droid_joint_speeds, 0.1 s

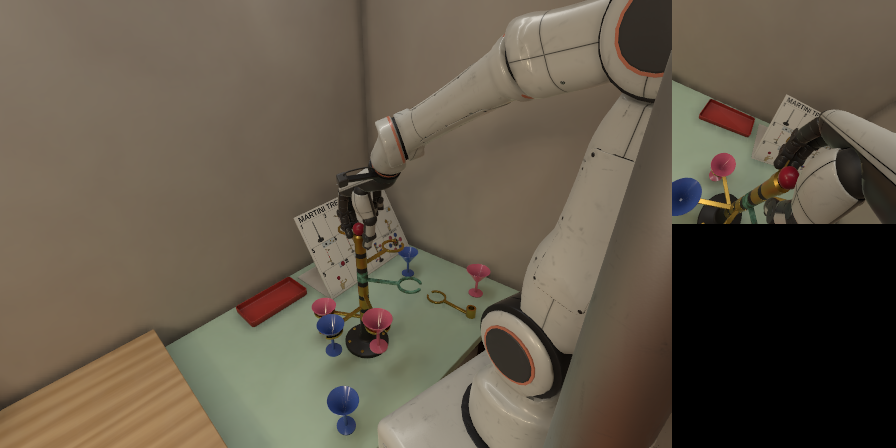R joints 6 -15 134 -4 28 -11, 515 -19 354, 0 0 -100, 100 -7 0, 42, tips 21 35 176, 33 98 178, 9 98 178, -14 57 94, -30 55 84. Torso joints 576. Base. Camera -106 367 790, 78 -41 -48, -51 -86 -9

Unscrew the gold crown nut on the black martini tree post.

[-0.28, -0.01, 0.02, -1.36, 0.15, 1.93, 0.69, 0.000, 0.000, 0.000, 0.000, 0.000, 0.000, 0.000, 0.000, 0.000, 0.000, 0.000, 0.000, 0.000, 0.000, 0.000, 0.000, 0.000, 0.000, 0.00]
